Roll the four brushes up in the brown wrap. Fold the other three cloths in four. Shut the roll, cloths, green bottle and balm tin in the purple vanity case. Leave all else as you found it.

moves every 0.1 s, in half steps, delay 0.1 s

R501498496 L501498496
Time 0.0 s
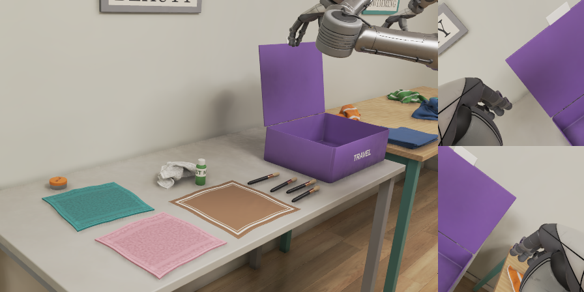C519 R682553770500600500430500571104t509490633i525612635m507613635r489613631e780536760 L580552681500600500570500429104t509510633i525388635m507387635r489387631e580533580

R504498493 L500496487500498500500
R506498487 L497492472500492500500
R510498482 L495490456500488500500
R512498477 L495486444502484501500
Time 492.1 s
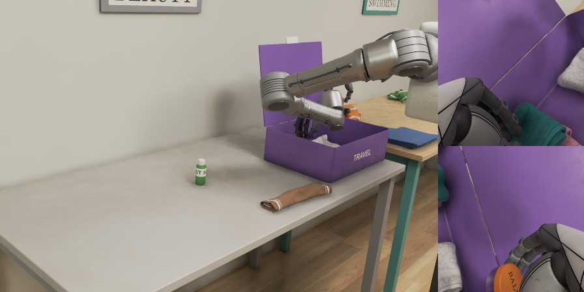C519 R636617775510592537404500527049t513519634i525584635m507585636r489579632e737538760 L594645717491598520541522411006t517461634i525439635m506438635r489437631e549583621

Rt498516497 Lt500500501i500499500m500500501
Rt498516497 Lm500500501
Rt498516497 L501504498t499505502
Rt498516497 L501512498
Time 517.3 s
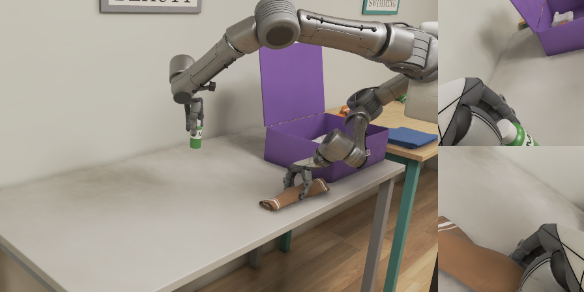C519 R574670631495600496430500571029t516532633i524575635m507578634r489580631e640604690 L487619630506600500487500401028t515471634i525427635m507427635r489432631e537526559

Rt501514496r500498500 Lt501484496
Rt501514496 Lt501484496
Rt501515496 Lt501484496
Rt501515496r500498500 Lt501484496
Rt501515496 Lt501484496
Rt501515496 Lt501484496
Rt501515496r500497500 Lt501484496
Rt501515496 Lt501484496
Rt501515496 Lt501484496
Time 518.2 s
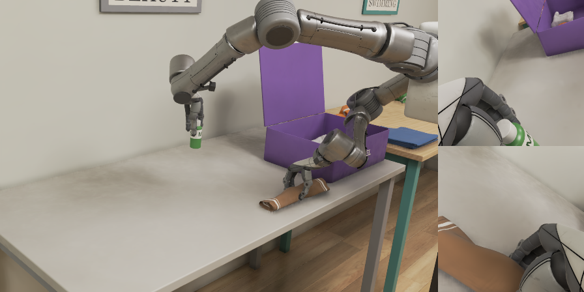C519 R574670631495600496430500571028t516532633i524575635m507577634r489579631e640604690 L487619630506600500487500401028t515471634i525427635m507427635r489432631e537526559

Rt501515496 Lt501484496
Rt501515496 Lt501484496
Rt501515496r500497499 Lt501484496
Rt501515496 Lt501484496
Rt501515496m500495499 Lt501484496
Rt501515496 Lt501484496
Rt501515496 Lt501484496
Rt501515496 Lt501484496
Rt501515496 Lt501484496
Rt501515496 Lt501484496
Rt501515496 Lt501484496
R503498499t501515496 Lt501484496
R503492499t501515496 Lt501484496m500502500
R504486499t501515496 Lt501484496
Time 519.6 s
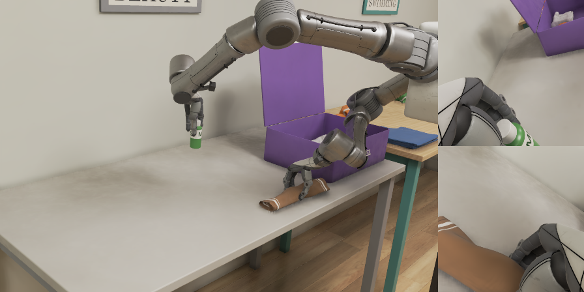C519 R574670631495600496430500571028t516532633i524575635m507577635r489579631e639604690 L487619630506600500487500401028t515471634i525427635m507427635r489432631e537526559

R504480501t501515496 Lt501484496
R502478501t500513496i500490498 Lt501484496
R501476503t500508498i500493499 Lt501484496
R502472501t500508498i500492499m500497500 Lt501484496
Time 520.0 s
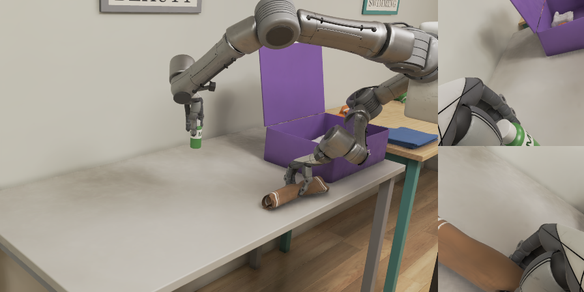C519 R574666631496600496430500571019t517538632i525571634m507574634r489577631e639603691 L487619630506600500487500401028t515471634i525427635m507427635r489432631e537526559

R502472501t500509497i499491498r500499500 Lt501484496
R502472501t500511496i499490497m500496499 Lt501484496
R502472501t500513496i499489497m499495499 Lt501484496m500503499
R499472502t500512496r500498500e489484503 Lt501484496
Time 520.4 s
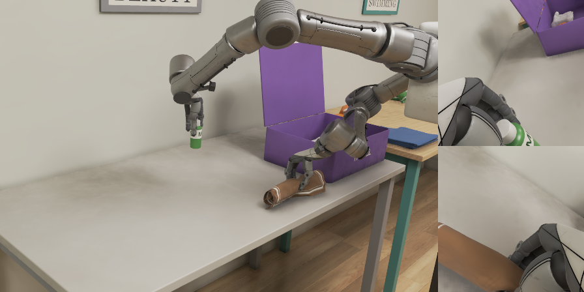C519 R574661631495600496430500571018t517538632i525570635m507574635r489577631e638601692 L487619630506600500487500401028t515471634i525427635m507427635r489432631e537526559

R499472502t500512496 Lt501484496
R499470504t500510497i499491497m500497499e487480506 Lt501484496
R498468506501500498500t500510497i499491497m500497499r500499500e480468508 Lt501484496
R498468506t500511497i499490497m500496499r500499500e477462512 Lt501484496
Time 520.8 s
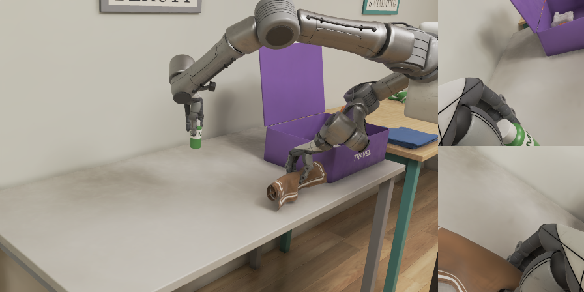C519 R573655632496600496430500571016t517539632i525569635m506572635r489575631e636597694 L487619630506600500487500401028t515471634i525427635m507427635r489432631e537526559

R496468505498500499500t500512496e480464510 Lt501484496
R496470507498500499500t500512496i498490497r500498500e481464513 Lt502484496
R496470507t500512496e482464511 Lt502484496
R498472508t500512496e482466509 Lt502484496
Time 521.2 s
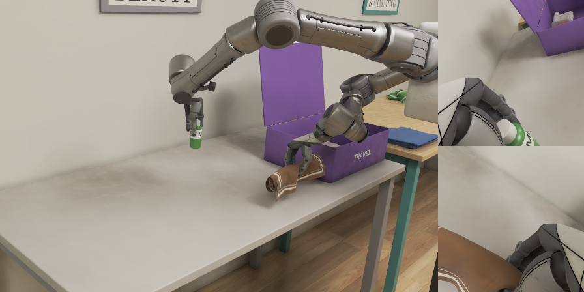C519 R572649633497600495430501571015t517539632i525569635m506572635r489574631e632589697 L487619630506600500487500401028t515471634i525427635m507427635r489432631e537526559

R498472506499500497500t500512496i499489497r500498500e485466508 Lt502484496
R498474506t500512496e485468506 Lt502484496
R496478505t500512496e485468506 Lt502484496
R497480503t500513496m500495499r500498500e486470504 Lt502484496
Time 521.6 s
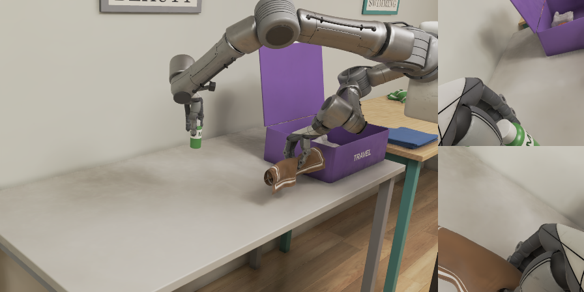C519 R571644634498600494430503571015t517539632i525569635m506572635r489573631e629583699 L487619630506600500487500401028t515471634i525427635m507427635r489432631e537526559

R499484504t500513496e488472505 Lt502484496
R501488503t501513496e491476503 Lt502484496
Rt501513496i499488497m500495498r500497499 Lt502484496
Rt501513496 Lt502484496
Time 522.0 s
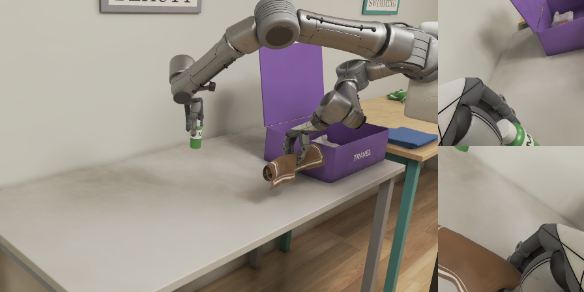C519 R570641635498600494430503571015t517539632i525569635m506571635r489572631e627578699 L487619630506600500487500401028t515471634i525427635m507427635r489432631e537526559

Rt501514496
Rt501515495i498488496m500494498
Rt501515495
Rt501515495
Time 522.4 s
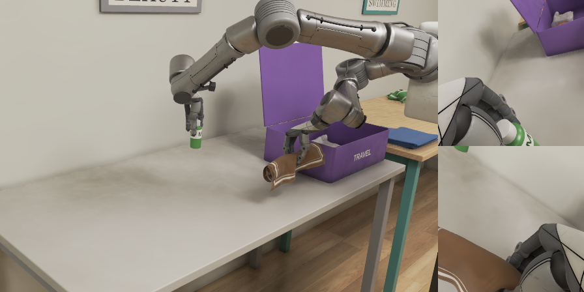C519 R570641635498600494430503571015t517539633i525569636m507571635r489571631e627578699 L487619630506600500487500401028t515471634i525427635m507427635r489432631e537526559

Rt501515495
Rt501515495
Rt501515495
Rt501515495
Rt501515495
R502494501t501515495
R499484504498500499500t501515495e491474503
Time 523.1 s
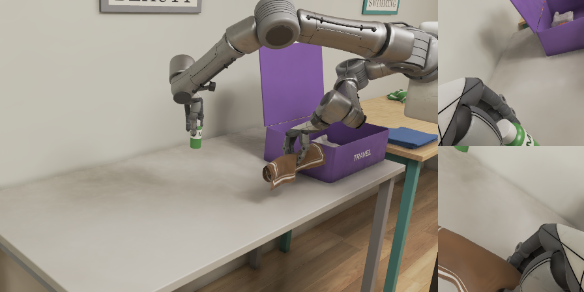C519 R570641635498600494430503571015t517539633i525569636m507571635r489571631e627578699 L487619630506600500487500401028t515471634i525427635m507427635r489432631e537526559

R495470509t501515495e482446509
R491456516498500499500t501515495e481434513
R488448517t501515495e483430513
R484444522499500497500t501515495e483416513
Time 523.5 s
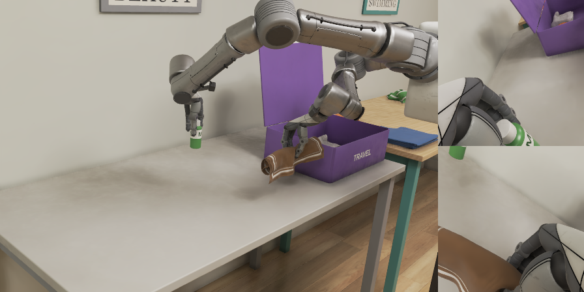C519 R568633638498600493430504571015t517539633i525569636m507571635r489571631e624565702 L487619630506600500487500401028t515471634i525427635m507427635r489432631e537526559

R484442524497500497500t501515495e488418517
R483440526497500497500t501515495e498442520
R482442528497500497500t501514495i499488496e502462520
R482448530t501514495e506470521
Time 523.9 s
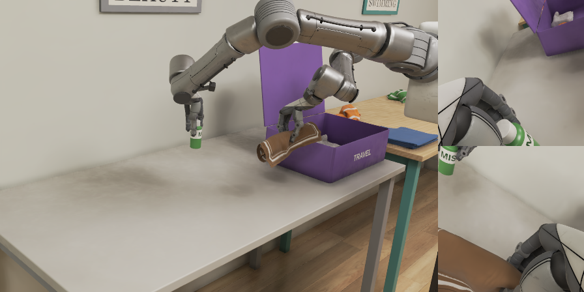C519 R564622643501600491430507571013t517540633i525568635m506569635r489570631e623552707 L487619630506600500487500401028t515471634i525427635m507427635r489432631e537526559

R485454533499500497500t501514495e508472521 Le499510502
R488454544499500497500t501515495e513474532
R491454554499500497500t501515495e515474537
R497456562498500499500t501515495e523474545 L504494501
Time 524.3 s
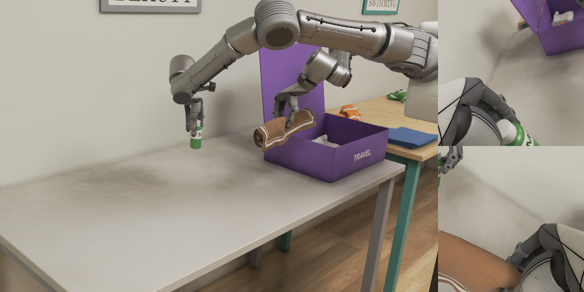C519 R560612652503599489430509571013t517540633i525568635m507569635r489570631e625546714 L487619630506600500487500401028t515471634i525427635m507427635r489432631e537527558

R504462564496500499500t501515495m500495498e526476549
R510472560t501515494
R516482556499500497500t501515494
R521486551499500497500t501515494
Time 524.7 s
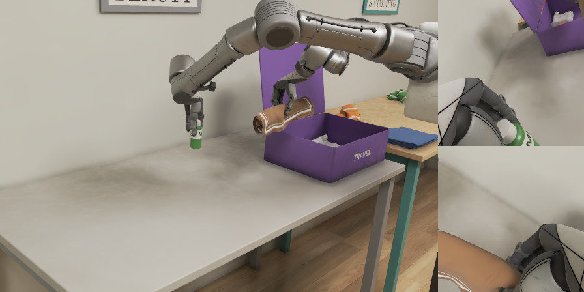C519 R562606665504599487430512571013t517540633i525568635m507569635r489570631e632542724 L487619630506600499487500401028t515471634i525427635m507427635r489432631e537527558

R526492549t501515495e533512542
R529496552499500497500t501515495
R533496553t501515495
R537494554499500497500t501515494
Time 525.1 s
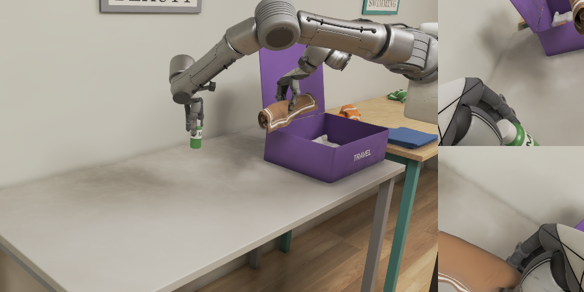C519 R567606675505599486431513571013t517540633i526568635m507569635r489570631e640543734 L487619630506600500487500401028t515471634i525427635m507427635r489432631e537527558

R539496555t501515494
R541496555499500497500t501515494
R543496556t501515495
R545496557499500497500t501515495e555494543
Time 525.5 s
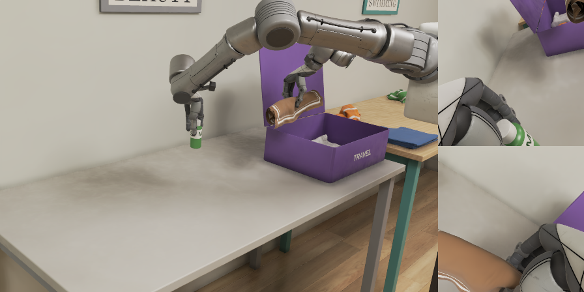C519 R575605687506599485431515570013t517540633i526568635m507569635r489570631e650543743 L487619630506600500487500401028t515471634i525427635m507427635r489432631e537527558

R547498557t501515495e558496542
R547498555499500497500t501515495e555492539
R547498555t501515494
R546496553498500499500t501515494
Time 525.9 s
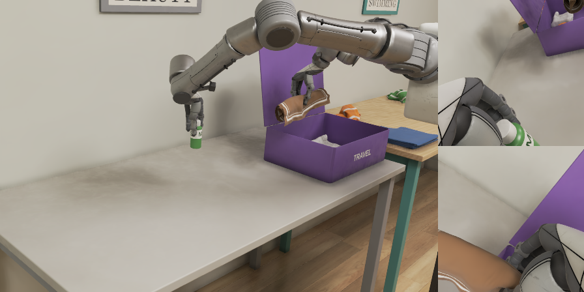C519 R585605699507598484431516570013t517540633i526568635m507569635r489570631e663542752 L487619630506600500487500401028t515471634i525427635m507427635r489432631e537527558

R548496552498500499500t501515494
R548498552t501515495
R548498552499500497500t501515495
R550500552t501515495e564492523
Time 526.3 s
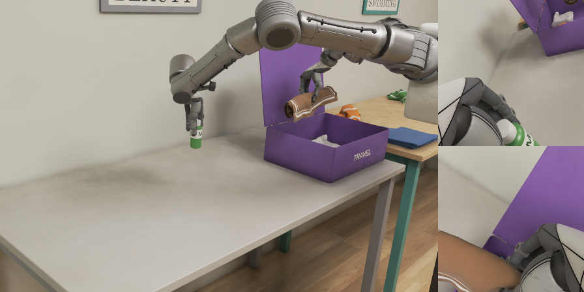C519 R594605710508598483431518570013t517540633i526568635m507569635r489570631e677542758 L487619630506600500487500401028t515471634i525427635m507427635r489432631e537527558

R552500553t501515495e570488525
R554500553t501515494e570488518
R555500556499500497500t501515494
R555500556t501515494
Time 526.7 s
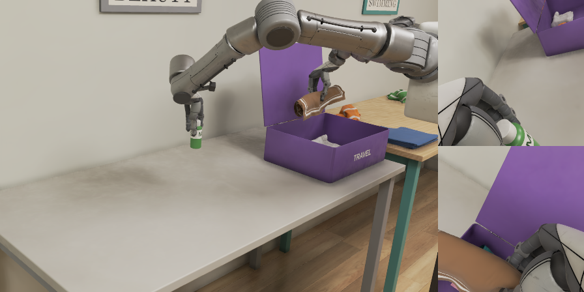C519 R605605721509598483431519570013t517540633i526568635m507569635r489570631e693539763 L487619630506600500487500401028t515471634i525427635m507427635r489432631e537527558

R554504555t501515495
R552504553t501515495
R551506550t501515495
R546506546t501515495
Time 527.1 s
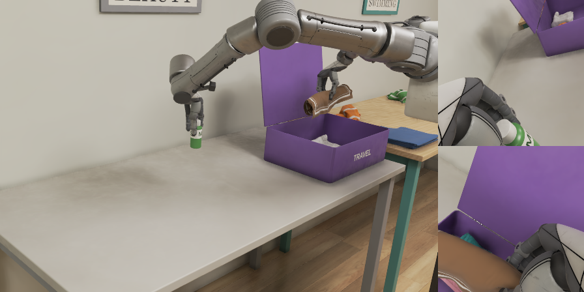C519 R616606732509598482431519570013t517540633i526568635m507569635r489570631e709538764 L487619630506600500487500401028t515471634i525427635m507427635r489432631e537527558

R543506541t501515494
R537506535t501515494
R532512529t501515494e533496496
R528526524t501515495e526504498
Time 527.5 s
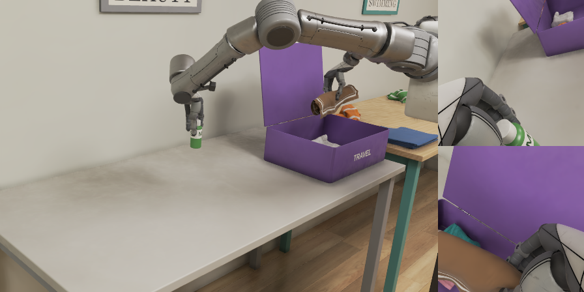C519 R624609740510598482431519570013t517540633i526568635m507569635r489570631e719537764 L487619630506600500487500401028t515471634i525427635m507427635r489432631e537527558

R526540517t501515495
R523556512502500501500t501515495
R520570509501500503500t501515495
R513568504t501515494
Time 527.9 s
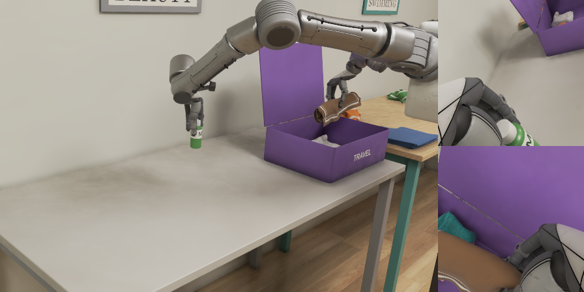C519 R628620743509598483431519570013t517540633i526568635m507569635r489570631e724544763 L487619630506600500487500401028t515471634i525427635m507427635r489432631e537527558

R509566499501500503500t501515494
R507564498503500503500t501515494
R506562496503500503500t501515495e495546496
R505558497t501515495e490538497
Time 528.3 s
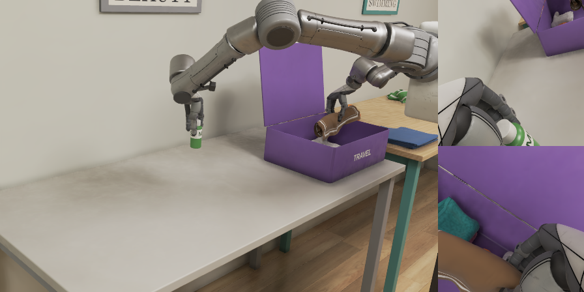C519 R629636743508598484431517570013t517540633i526568635m507569635r489570631e724554763 L487619630506600500487500401028t515471634i525427635m507427635r489432631e537527558

R503554497501500503500t501515495e495538496
R503544499t501515494e496538494
R504532499501500503500t501515494e497528495
R504516499t501515494e496510499
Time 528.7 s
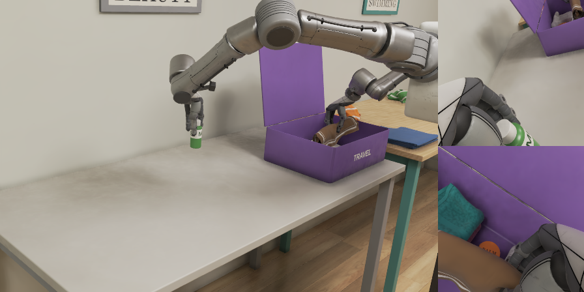C519 R629644743507599485430516570013t517540633i526568635m507569635r489570631e724561762 L487619630506600499487500401028t515471634i525427635m507427635r489432631e537527558

Rt501515495
R502498501t501515495
Rt501515495
Rt501515494
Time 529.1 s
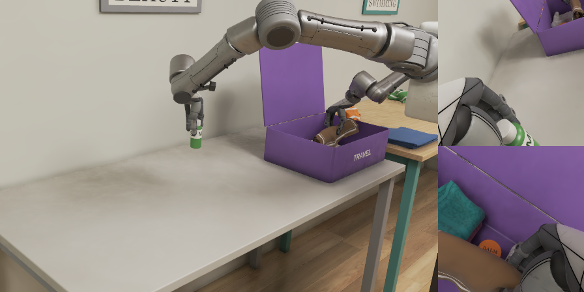C519 R629645743506599485430515570013t517540633i526568635m507569635r489570631e723561762 L487619630506600500487500401028t515471634i525427635m507427635r489432631e537527558

Rt501515494
Rt501515494
Rt501515495
Rt501515495
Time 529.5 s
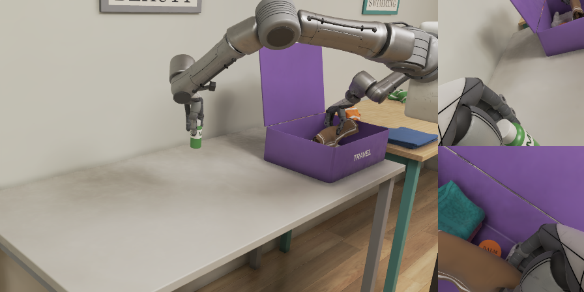C519 R629645743506599485430515570013t517540633i526568635m507569635r489570631e723561762 L487619630506600499487500401028t515471634i525427635m507427635r489432631e537527558

Rt501515495
R504502499t501515494
R505508497t501515494
R506514494t501515494
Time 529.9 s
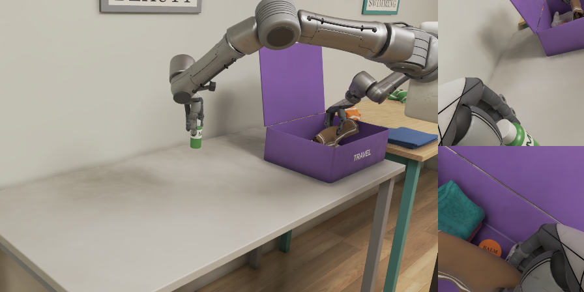C519 R629646742506599485430515570013t517540633i526568635m507569635r489570631e724561761 L487619630506600500487500401028t515471634i525427635m507427635r489432631e537527558

R508516494t501515495
R508516494t501515495
R509518492t501515495
R511518491498500499500t501515494
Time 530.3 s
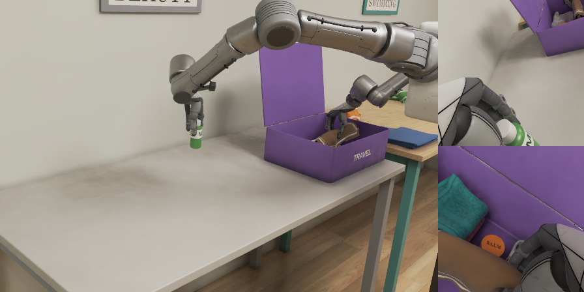C519 R631650741506599485430515570013t517540633i526568635m507569635r489570631e724565761 L487619630506600500487500401028t515471634i525427635m507427635r489432631e537527558

R511516491t501515494
R512514489499500497500t501515494
R513514487497500497500t501515495
R514514488495500496500t501515495
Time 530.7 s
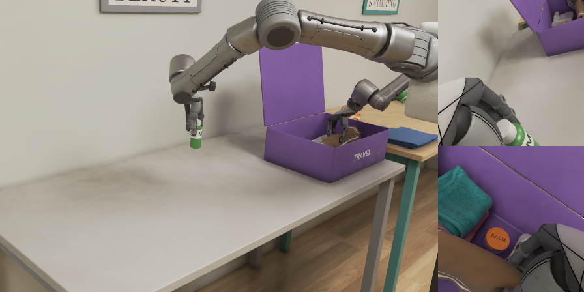C519 R633653739508598483431518570013t517540633i526568635m507569635r489570631e724567760 L487619630506600499487500401028t515471634i525427635m507427635r489432631e537527558

R514514488496500494500t501515495
R517514487494500494500t501515494
R517512487494500494500t501515494
R517512487494500494500t501515494
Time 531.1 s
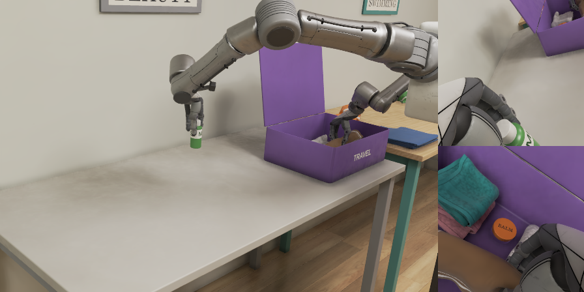C519 R636657736512597479432524569012t517540633i526567635m507569635r489570630e725568760 L487619630506600499487500401028t515471634i525427635m507427635r489432631e537527558

R516512484494500494500t501515495
R516512484494500494500t501515495
R517512487496500494500t501515495
R517512487496500494500t501515495e493498502
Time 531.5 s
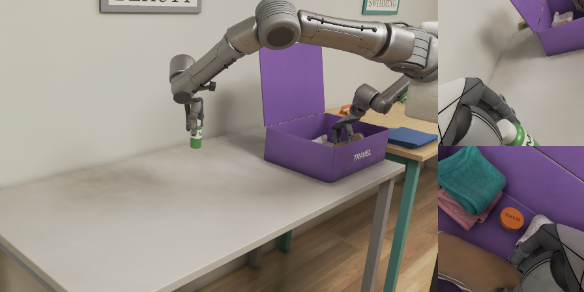C519 R639659733517595475433529568013t517539633i525567635m507569635r489570630e724569760 L487619630506600499487500401028t515471634i525427635m507427635r489432631e537527558

R518510485494500494500t501516494i498488496 Lt504484496m499503499
R518510485492500493500t501516494
R518510485494500494500t501516494
R517510487496500494500t501516494
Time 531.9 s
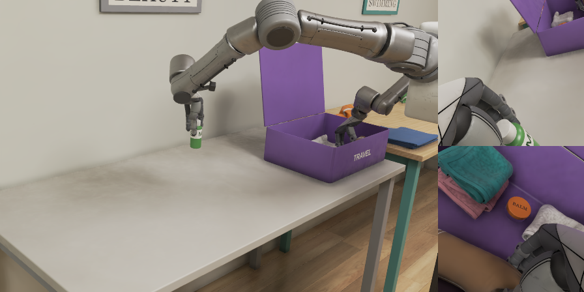C519 R642662729521593470435536567013t517539633i525566635m507569635r489570630e724568760 L487619630506600499487500401028t515471634i525427635m506428635r489432631e537527558

R515508486495500496500t501516494
R513508487495500496500t501516494
R512510489497500497500t501516494
R511508493499500497500t501516494
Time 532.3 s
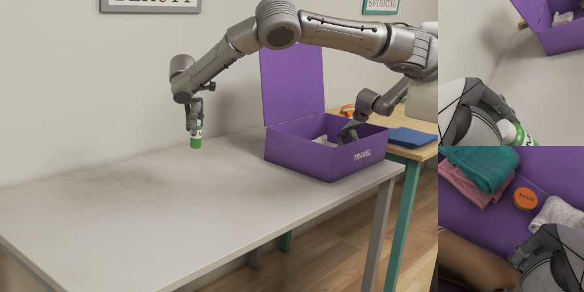C519 R645664727524592468436540565012t517539633i525566635m507569635r489570630e724569760 L487619630506600500487500401028t515471634i525427635m506428635r489432631e537527558

R510506495t501516495
R508504496t501516495
R505504497t501516494
Rt501517494
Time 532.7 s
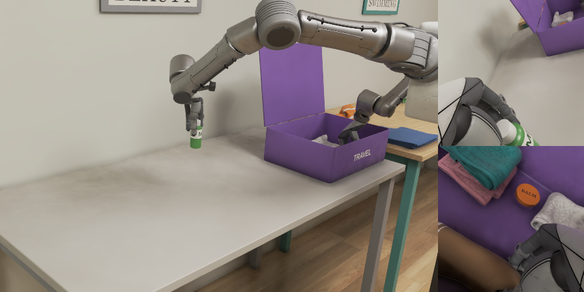C519 R645665726524591467436540565012t517539634i525566635m507568634r489570630e724570759 L487619630506600500487500401028t515471634i525427635m506428635r489432631e537527558

R503502499498500499500t501517494
Rt501517494
Rt501517494
Rt501517494
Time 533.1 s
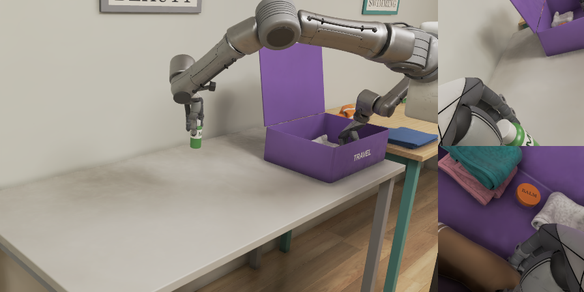C519 R645665726524591467436541565012t517539634i525566635m507568634r489570630e724570759 L487619630506600499487500401028t515471634i525427635m506428635r489432631e537527559

Rt501517494
Rt501517494
Rt501517494
R504502499t501517494
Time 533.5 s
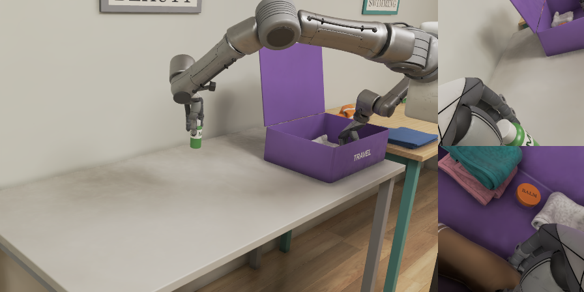C519 R645665726524591467436541565012t517539634i525566635m507568634r489570630e724570759 L487619630506600500487500401028t515471634i525427635m506428635r489432631e537527558

Rt501517494
Rt501517494
R502502501t501517494
R501502503t501517494
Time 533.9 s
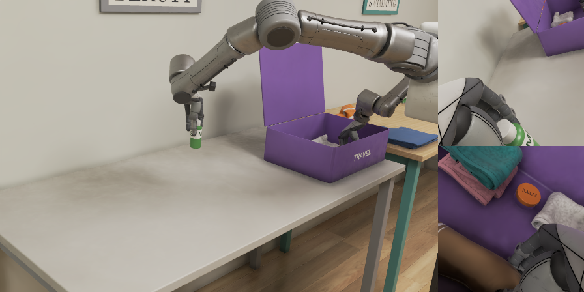C519 R645665726524591467436541565012t517539634i525566635m507567634r489570630e724570759 L487619630506600500487500401028t515471634i525427635m506428635r489432631e537527558

Rt501516494i498489497r500499500
R501502503t501510497i499493498m500497500
R501502503t499499500i499500500m500501501r500500501
R501502503t499494500i500504500m500503501
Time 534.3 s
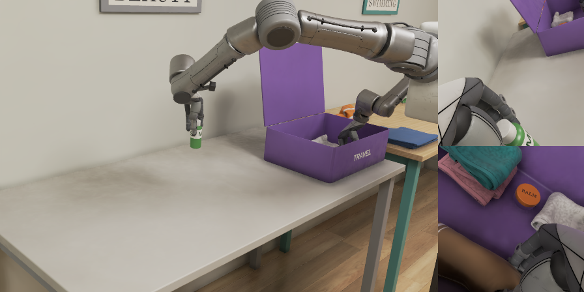C519 R645665726524591467436541565014t516537634i525566635m507568635r489570631e724570760 L487619630506600500487500401028t515471634i525427635m506428635r489432631e537527558

R499502502t499494501m500502501
R499500502t498491500i500507500m500505500r500503500
R499498504t499496500i500503500m500502500r500501500
Rt499495500i500504500m500505500r500504500
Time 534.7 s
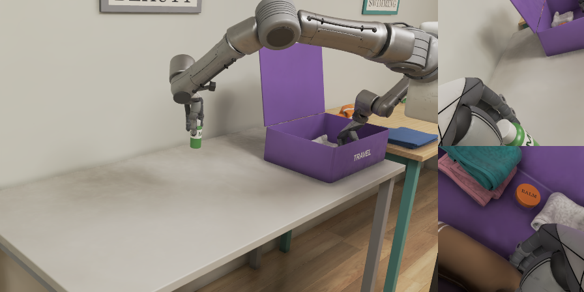C519 R644665727524591467436541565027t515529634i525572635m507572635r489572631e723570760 L487619630506600499487500401028t515471634i525427635m506428635r489432631e537527558

R499498502t500499500m500502500r500502500
R499498502t499496500i500505500m500505500r500505500
R499498504t500498500i500502500m500502500r500502500
R499498504t499495500i500504500m500504500r500505500
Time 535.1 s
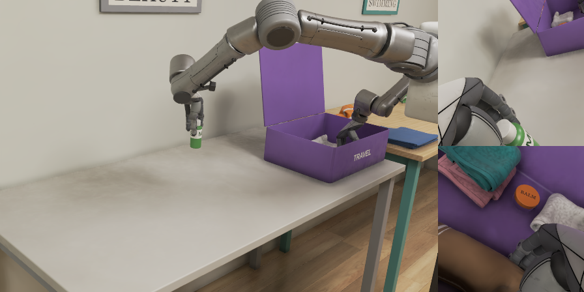C519 R644665728524591467436541565034t515526634i525576635m507576635r489576632e723570760 L487619630506600500487500401028t515471634i525427635m506428635r489432631e537527558

R499498504t500498500i500502500m500502500r500502500
R499498504t499495500i500505500m500505500r500505500
R499498504502500501500t500498500i500502500m500502500r500501500
R499498502t499495500i500504500m500504500r500504500
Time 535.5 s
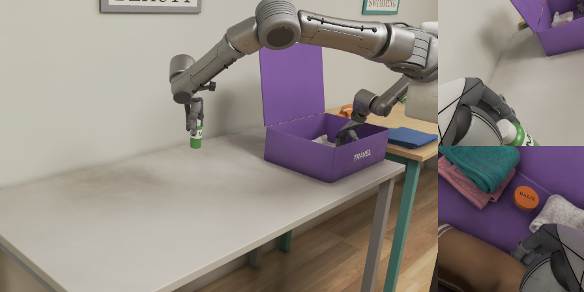C519 R643665728524591467436541565042t514522634i525580635m507580635r489581632e723569760 L487619630506600499487500401028t515471634i525427635m506428635r489432631e537527558

R499498502t500498500i500501500m500501500r500501500
R499496504t499495500i500504500m500504500r500505500
R499496504t500498500i500501500m500502500r500502500
R499498504501500503500t499496500i500505500m500505500r500505500
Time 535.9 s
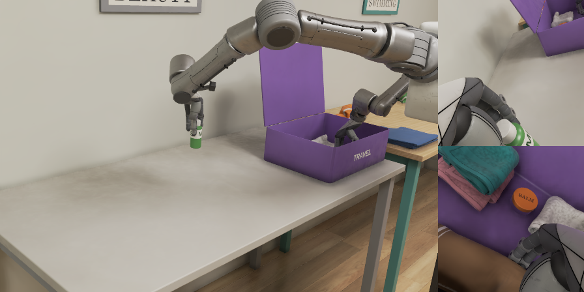C519 R642664729524591467436540565050t513518634i525583635m507584635r489585632e722569760 L487619630506600499487500401028t515471634i525427635m506428635r489432631e537527558

R499498504t500499500i500502500m500501500r500501500
Rt499496500i500505500m500504500r500504500
R499498502t500498500i500501500m500501500r500501500
R499498502t499495500i500504500m500505500r500504500
